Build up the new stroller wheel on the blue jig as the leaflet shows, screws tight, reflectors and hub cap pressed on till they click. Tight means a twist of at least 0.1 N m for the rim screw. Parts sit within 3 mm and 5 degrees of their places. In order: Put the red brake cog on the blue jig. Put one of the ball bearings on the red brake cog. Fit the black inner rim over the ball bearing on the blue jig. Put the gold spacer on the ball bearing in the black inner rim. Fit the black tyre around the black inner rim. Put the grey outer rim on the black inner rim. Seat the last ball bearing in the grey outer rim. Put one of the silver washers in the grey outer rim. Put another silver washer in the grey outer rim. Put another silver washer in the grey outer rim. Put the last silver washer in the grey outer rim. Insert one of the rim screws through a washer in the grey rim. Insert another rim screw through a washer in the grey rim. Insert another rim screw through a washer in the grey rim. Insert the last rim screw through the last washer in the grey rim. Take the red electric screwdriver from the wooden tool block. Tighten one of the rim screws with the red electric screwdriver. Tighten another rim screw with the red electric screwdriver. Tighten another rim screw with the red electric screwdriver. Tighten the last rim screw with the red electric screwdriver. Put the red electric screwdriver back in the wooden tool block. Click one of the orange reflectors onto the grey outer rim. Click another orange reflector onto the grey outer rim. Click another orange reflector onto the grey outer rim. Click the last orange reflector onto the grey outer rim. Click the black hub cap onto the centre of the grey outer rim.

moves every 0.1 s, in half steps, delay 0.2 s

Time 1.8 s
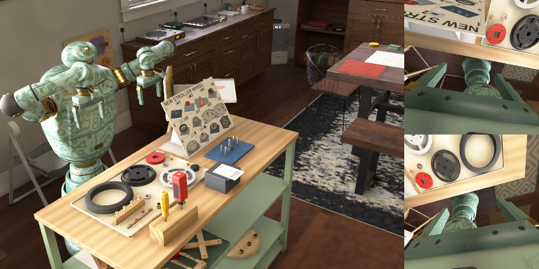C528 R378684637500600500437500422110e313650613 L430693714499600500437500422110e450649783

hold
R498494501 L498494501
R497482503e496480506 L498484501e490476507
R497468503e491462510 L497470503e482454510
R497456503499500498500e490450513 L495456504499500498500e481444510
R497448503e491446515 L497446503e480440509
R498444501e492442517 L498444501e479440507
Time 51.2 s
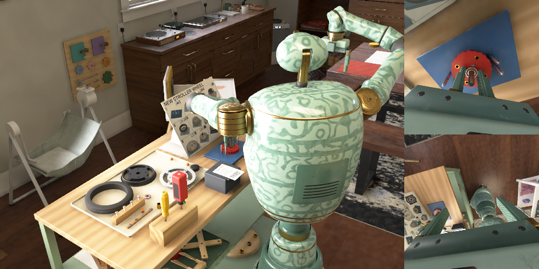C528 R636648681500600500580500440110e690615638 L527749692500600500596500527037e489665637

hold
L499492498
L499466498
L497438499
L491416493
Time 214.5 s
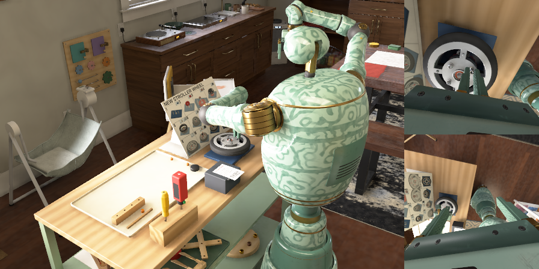C528 R601648719500600500598500478110e668615702 L536737693500600500579500439010e502675629

L502510499
L501510497
L500498500
hold
hold
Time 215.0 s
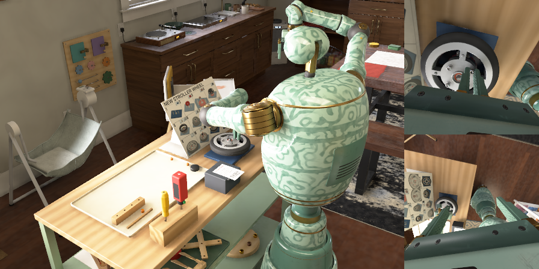C528 R601648719500600500598500478110e668615702 L536739693500600500579500439010e502676629

L504500498
hold
hold
L502498499
L499498498500500500510
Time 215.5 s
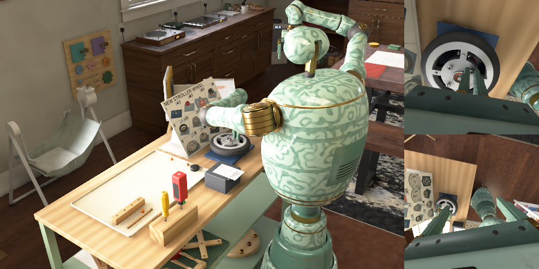C528 R601648719500600500598500478110e668615702 L536739693500600500579500439010e502676629

L499498498500500500506
L497496499
L500476500
L500456500
L500448500
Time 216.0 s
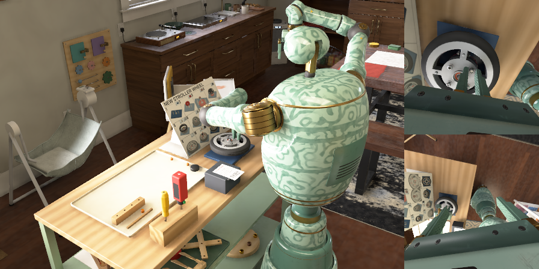C528 R601648719500600500598500478110e668615702 L536737693500600500579500439016e502675629

L499456498
L500472500
hold
L502498499
hold
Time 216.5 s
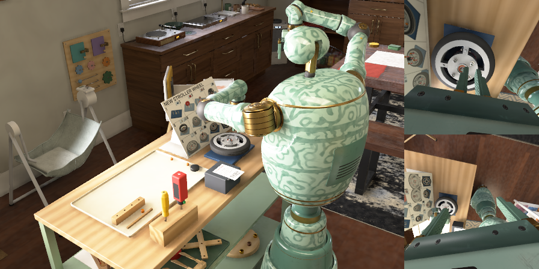C528 R601648719500600500598500478110e668615702 L536728693500600500579500439016e500669630

hold
B499496504
B498489510
B498482517
B497475524
B496469530
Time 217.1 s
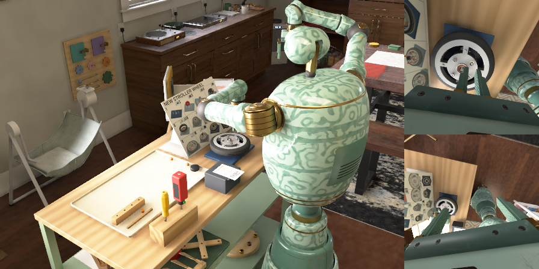C528 R601648720500600500598500480110e669615706 L536728693500600500581500441016e503669629

B496463535
B495458540
B495455543
B495453545
B494452546
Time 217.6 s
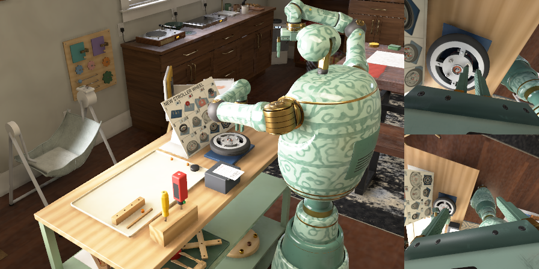C528 R602648731500600500600500494110e670615724 L541728694500600500588500453016e516669626

B494453545
B495454544
B495457540
B495462536
B496467532
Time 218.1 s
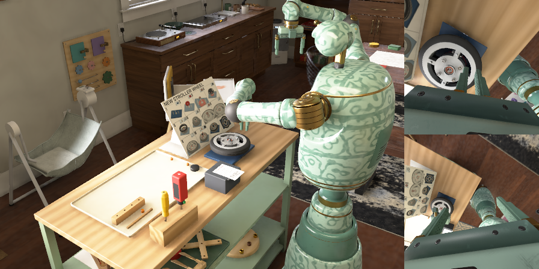C528 R600648741500600500600500509110e669615747 L546728696500600500594500467016e533669625

B497473525
B498480518
B498488511
hold
hold
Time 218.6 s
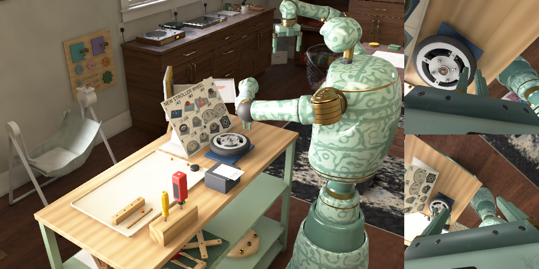C528 R599649749500600500598500519110e667615759 L549728698500600500597500476016e542669626

hold
hold
hold
hold
hold
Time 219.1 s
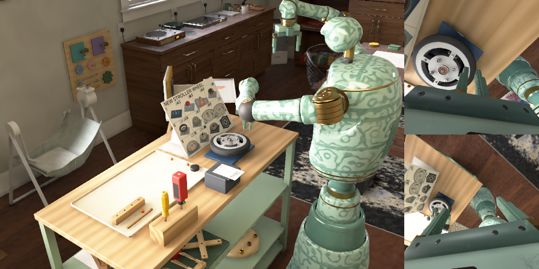C528 R599648748500600500598500519110e667615759 L549728698500600500597500476016e542669626

hold
hold
L498498496500500500505
L486488473500502500500
L470478445500506500513
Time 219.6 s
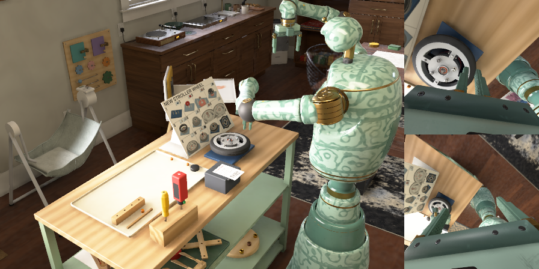C528 R599648748500600500598500519110e667615759 L549728698500600500597500476016e542669626

L455470424500508500500
L448466413500508500521
L448462407499508498500
L448462407497510499518
L447462405497510499500
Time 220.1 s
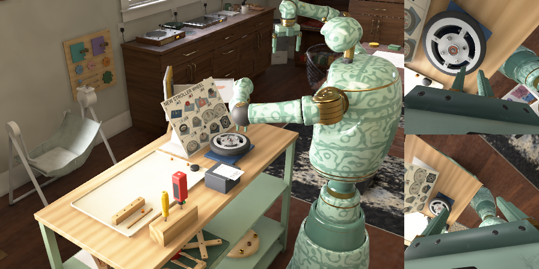C528 R599648748500600500598500519110e667615759 L537719676500600501595500469045e532665606

L447462405500510500508
L445462406500510500500
L445462406497510499508
L447462405497508499500
L447462405498508501508
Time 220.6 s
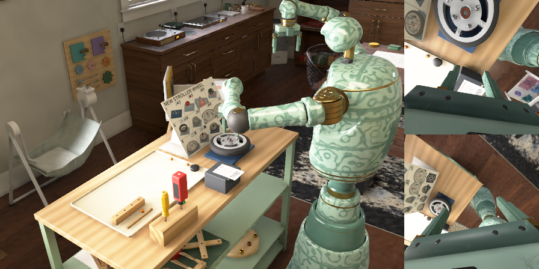C528 R599648748500600500598500519110e667615759 L524711654500600501592500461061e528659581

L446464403498510501500e512490421
L447468405497510499500
L443474402499510498500
L443478402500510500500
L445484402498508501500
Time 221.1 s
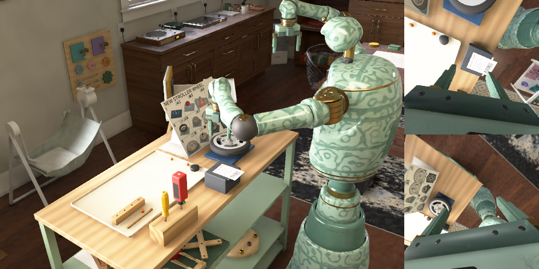C528 R599648748500600500598500519110e667615759 L510702629500600501588500453069e532656560

L446488403498508501500
L444490404498510501500
L444490404500510500500
L445490402500508500500
L445488402498508501500
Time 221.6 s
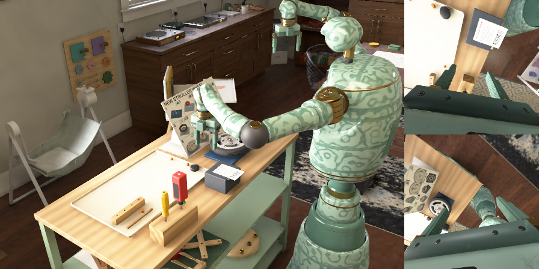C528 R599648748500600500598500519110e667615759 L495699603500600501584500446069e539655546

L447488405498508501500
L447490405498510501500
L445490402498510501500
L447490405498508501500
L455492424500506500500
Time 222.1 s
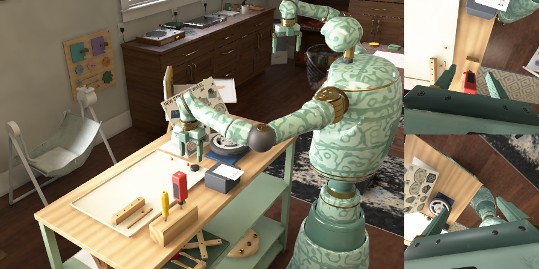C528 R599648748500600500598500519110e667615759 L480696576500600500579500439069e542654541

L467494442500506500500
L482496468
hold
hold
hold
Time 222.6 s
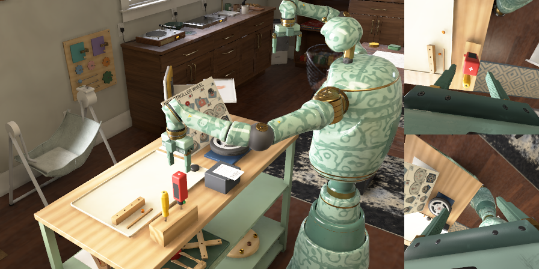C528 R599648748500600500598500519110e667615759 L473695563501600501576500435069e541654542

hold
L500498500
L500498500
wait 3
L497518497
L495536493502498499500
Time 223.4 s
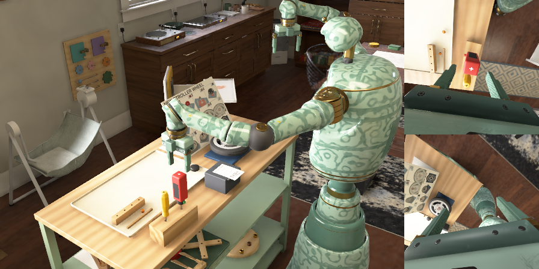C528 R599648748500600500598500519110e667615759 L473695564500600500576500436069e541654542

L496544495
L499544498500500500500
L502544499
L502542499
L502542499
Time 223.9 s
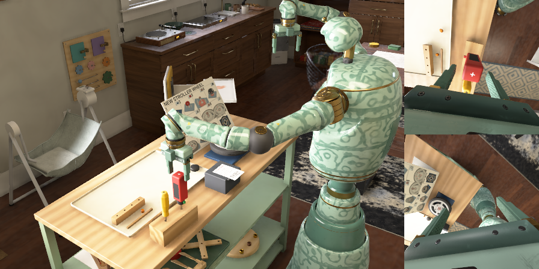C528 R599648748500600500598500519110e667615759 L472707563501600501577500436069e541658543

L503544501
L502542499
L500536500
L500520500
hold
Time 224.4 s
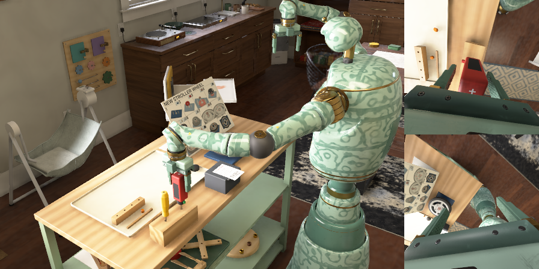C528 R599648748500600500598500519110e667615759 L472717563501600501577500436069e541662543

L502498499
hold
L502498499500500500460
L500500500500500500460
L500500500500500500460
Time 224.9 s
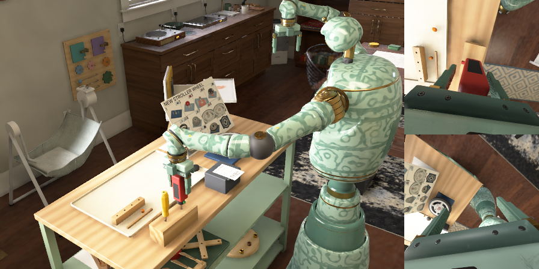C528 R599648748500600500598500519110e667615759 L472718563501600501577500436046e542662542

L500500500500500500490
L500484500500500500490
L500458500500500500490
L500436500
L500422500
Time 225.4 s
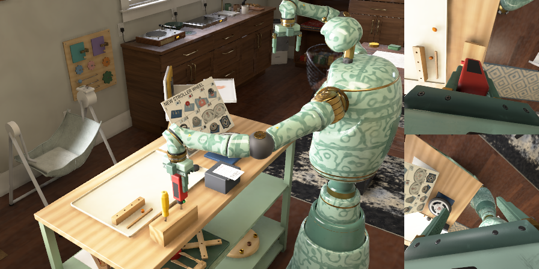C528 R598648748500600500598500519110e667615759 L472713563502600501577499436042e541661542

L500420500
L500420500
L502426506
L507426517
L519442540
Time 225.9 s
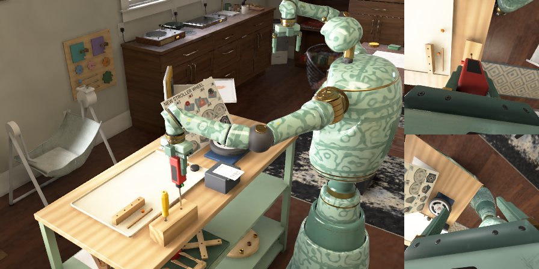C528 R598648748500600500598500519110e667615759 L472695563501600501577500436042e540654543

L534464570
L545480590500500500500
L548488597
L548490597
L548490599500500500500
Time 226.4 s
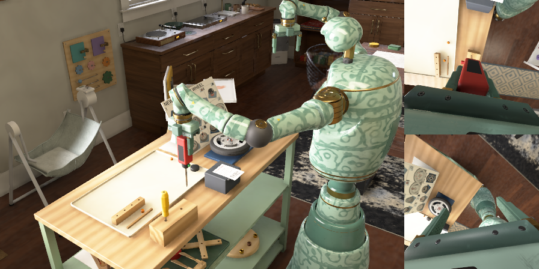C528 R599648748500600500598500519110e667615759 L482686584501600500577500436042e539651544

L548488599
L548488599
L549490601
L548490599501500502500
L548494599
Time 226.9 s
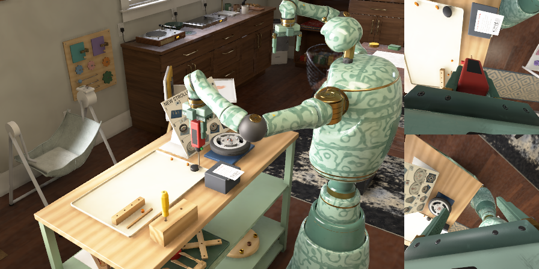C528 R599648748500600500598500519110e667615759 L494683610500600500577500436042e535649552

L550500596
L548504597
L547510595
L547516595
L546518593
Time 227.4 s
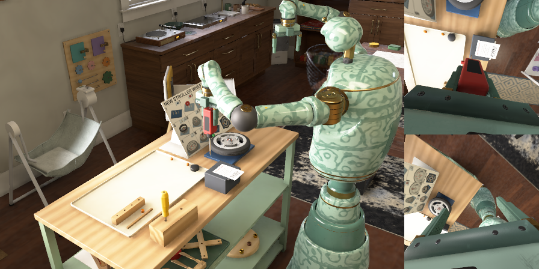C528 R599648748500600500598500519110e667615759 L505685634500600500577500436042e530648568

L550520596
L549522594
L547520595
L547520595
L547520595
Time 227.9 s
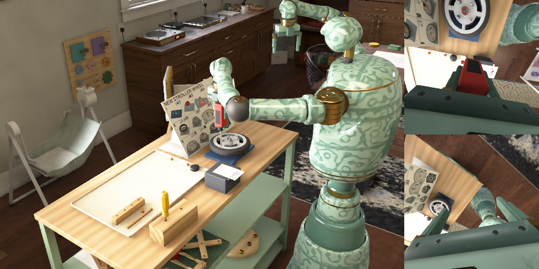C528 R599648748500600500598500519110e667615759 L517691659500600499577500436042e528649589

L547520595
L542516584
L535514568
L522508541
L510502518
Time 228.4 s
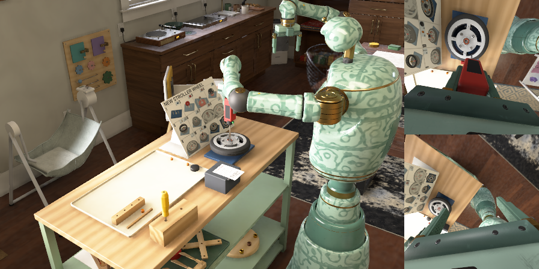C528 R599648748500600500598500519110e667615759 L528696683500600499577500436042e532650611

hold
L499498498
hold
hold
hold
hold
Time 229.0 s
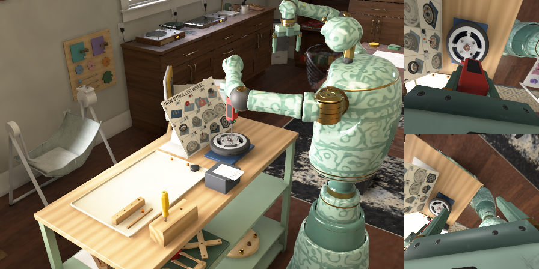C528 R599648748500600500598500519110e667615759 L529697685500600500577500436042e533651613

hold
L501500497
L499506498
L499510498
L502510499
L502510499
L502510499
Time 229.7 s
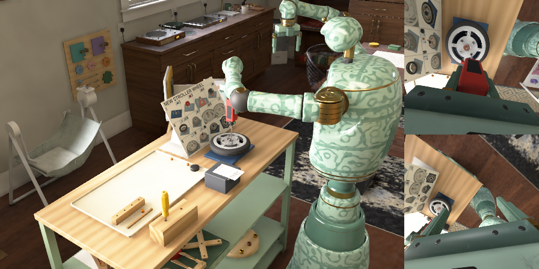C528 R599648748500600500598500519110e667615759 L529699685500600500577500436042e533652613

L502512499
L501512497500502500500
L501514497
L499516498
hold
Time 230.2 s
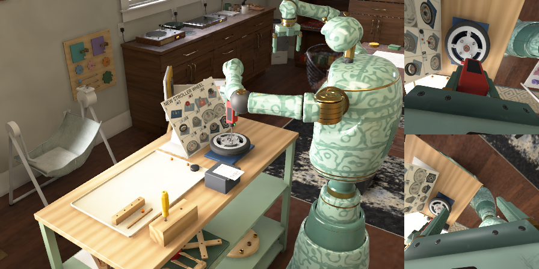C528 R599648748500600500598500519110e667615759 L529701685499600501577501436042e533654612

hold
hold
L499514498
hold
hold
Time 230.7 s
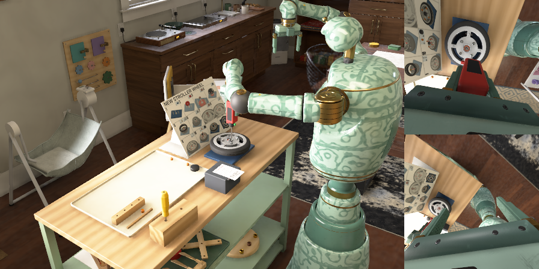C528 R599648748500600500598500519110e667615759 L529701685500600501577501436042e533654612

L500514500
hold
L499514498
L499514498
L499514498
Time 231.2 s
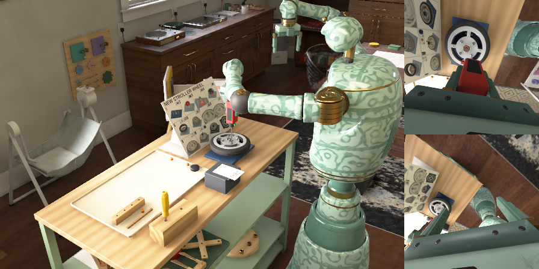C528 R599648748500600500598500519110e667615759 L529701685500600500577501436042e533654613

hold
L499516498
hold
hold
hold
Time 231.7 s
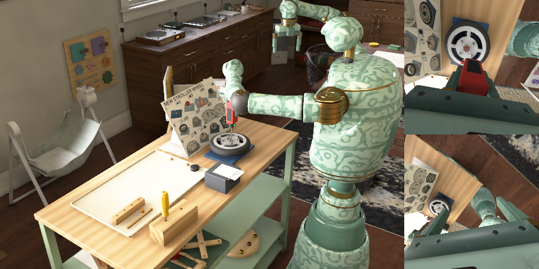C528 R599648748500600500598500519110e667615759 L529701685500600501577501436042e533654613

hold
hold
hold
L499514498
L499516498
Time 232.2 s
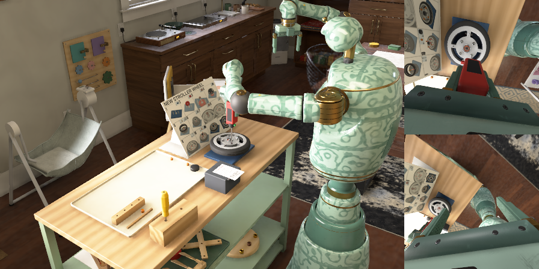C528 R599648748500600500598500519110e667615759 L529702685500600501577501436042e533655612

hold
hold
hold
hold
hold
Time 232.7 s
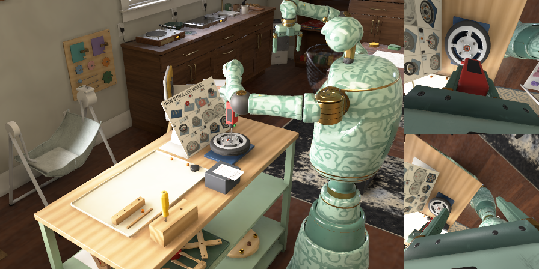C528 R599648748500600500598500519110e667615759 L529702685500600501578501437042e533655612

L502516499
hold
hold
L500516500499496498500
L500514500499488498500
L500514500500482500500
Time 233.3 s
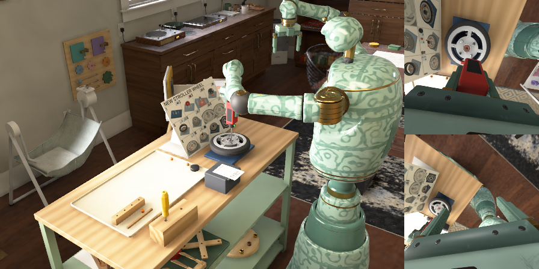C528 R599648748500600500598500519110e667615759 L529702685500600501579501439042e533654612

L501512497500480500500
L499508498
L499502498
L500492500
L502480499
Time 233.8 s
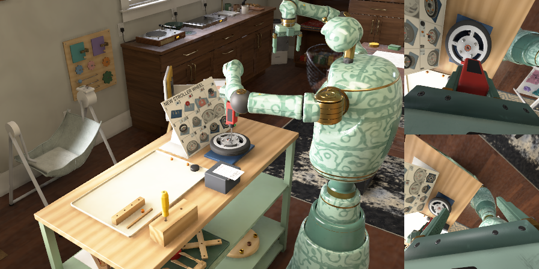C528 R599648748500600500598500519110e667615759 L529702685500600501585501447042e533653612

L507470506500502500500
L515472515500506500500
L522484527500512500500
L528496536500516500500
L528502536500516500500
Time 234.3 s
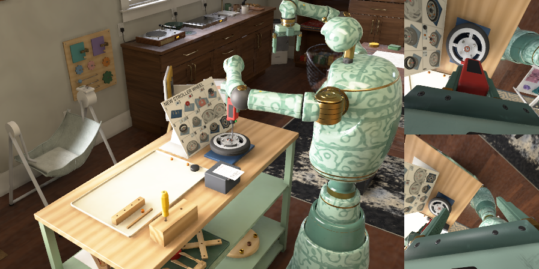C528 R599648748500600500598500519110e667615759 L532697688500600500582500443042e534650616

L525502528500514500500
L515498515
hold
L500498500
hold
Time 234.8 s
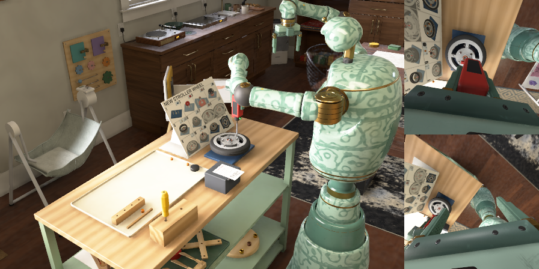C528 R599648748500600500598500519110e667615759 L536698694500600500577500436042e537651622

L502498499
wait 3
L502500499
L502506499
L502510499
L500510500
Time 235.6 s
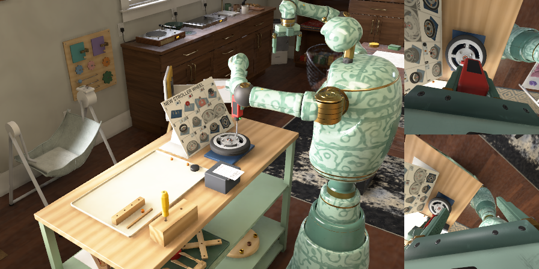C528 R599648748500600500598500519110e667615759 L537698694500600500577500436042e537651622

L500510500
L502512499
L502514499
L502516499
hold
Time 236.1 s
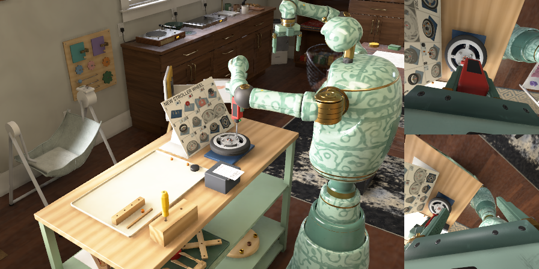C528 R599648748500600500598500519110e667615759 L537700695499600500577501436042e537653622

hold
hold
hold
hold
hold
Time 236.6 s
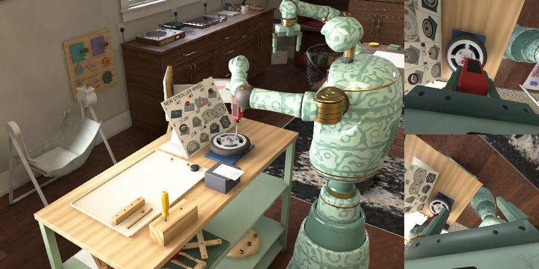C528 R599648748500600500598500519110e667615759 L537701695499600500577501436042e537653622

hold
L499514498
hold
L500516500
hold
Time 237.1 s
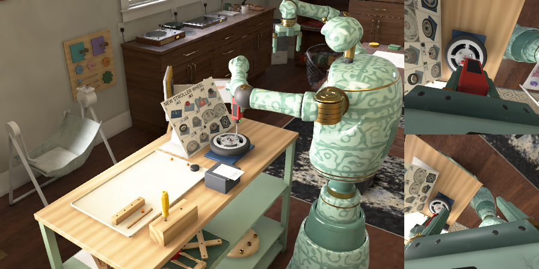C528 R599648748500600500598500519110e667615759 L536701694500600500577501436042e537653622

hold
hold
hold
hold
L501516497
